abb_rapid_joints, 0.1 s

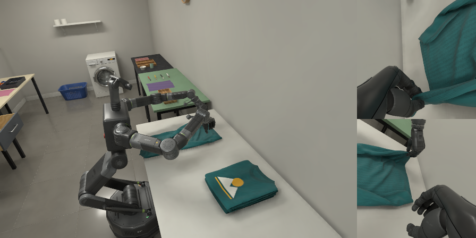R joints 92 46 -68 80 95 -67 -26, 614 -217 990, 14 0 -99, 56 82 8, 26, tips 15 26 124, 21 67 125, 4 68 125, -13 68 122, -28 70 109. L joints 90 16 -71 44 80 -63 -47, 725 128 909, 26 25 -93, -43 89 12, 0, tips 15 -37 125, 22 -51 126, 4 -51 126, -12 -47 122, -28 -49 109. Torso joints 225. Base. Camera 102 -1376 1817, 22 84 -50, 95 -30 -7
T_ROB_R: MoveAbsJ [91.7,46.1,-68.2,79.6,94.7,-67.1,-26.1], vmax, fine, tool0;
T_ROB_R: g_MoveTo 26.3;
T_ROB_R: Set_thumb [15.1,26.3,124.3];
T_ROB_R: Set_index [20.9,67.3,125.4];
T_ROB_R: Set_middle [3.7,68.0,125.3];
T_ROB_R: Set_ring [-12.5,67.9,121.7];
T_ROB_R: Set_little [-27.8,69.8,109.3];
T_ROB_L: MoveAbsJ [90.3,15.8,-71.2,43.9,79.8,-62.6,-47.0], vmax, fine, tool0;
T_ROB_L: g_MoveTo 0.0;
T_ROB_L: Set_thumb [14.8,-36.5,125.4];
T_ROB_L: Set_index [22.0,-50.5,125.8];
T_ROB_L: Set_middle [4.4,-50.9,126.2];
T_ROB_L: Set_ring [-12.3,-46.7,122.1];
T_ROB_L: Set_little [-27.9,-49.4,109.4];
Set_torso [225.2];
Set_base [0.0,0.0,0.0];

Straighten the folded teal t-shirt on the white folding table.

T_ROB_R: g_MoveTo 26.5;
T_ROB_R: Set_thumb [15.0,26.4,124.3];
T_ROB_R: Set_index [21.0,67.7,125.5];
T_ROB_R: Set_middle [3.7,67.9,125.2];
T_ROB_R: Set_ring [-12.5,68.0,121.6];
T_ROB_R: Set_little [-27.4,70.3,108.7];
T_ROB_L: MoveAbsJ [90.3,12.6,-72.3,42.0,77.7,-62.0,-45.0], vmax, fine, tool0;
T_ROB_L: Set_thumb [16.5,-59.2,117.0];
T_ROB_L: Set_index [19.8,-37.6,121.0];
T_ROB_L: Set_middle [4.7,-44.0,122.9];
T_ROB_L: Set_ring [-12.2,-47.1,122.0];
T_ROB_L: Set_little [-27.8,-50.1,109.4];
